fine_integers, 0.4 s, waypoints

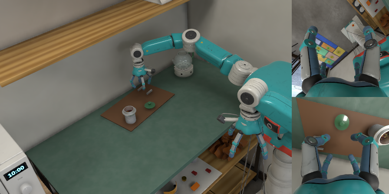R 332 -730 155, -1 0 -100, 94 -33 -1, 69, tips 0 -41 123, 42 0 123, 0 42 123, -41 0 123. L 413 71 344, 0 0 -100, 0 -100 0, 126, tips 0 73 123, 73 0 123, 0 -73 123, -73 0 123. Base. Camera 1034 529 1109, -40 -70 -59, -82 56 -12
33218,-73014,15466,-25632,-18143,111,6947,0,-4133,12309,4151,0,12307,0,4154,12319,-4137,0,12324,41257,7138,34370,31410,7,-38,12610,0,7269,12313,7279,0,12309,0,-7278,12309,-7279,0,12308,0,0,0

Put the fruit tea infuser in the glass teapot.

47033,-66302,13808,-24900,-19232,143,6966,0,-4158,12312,4126,0,12343,0,4129,12355,-4173,0,12328,41285,7098,34343,31409,4,-24,12610,0,7273,12311,7279,0,12308,0,-7278,12309,-7280,0,12308,-2,0,-3
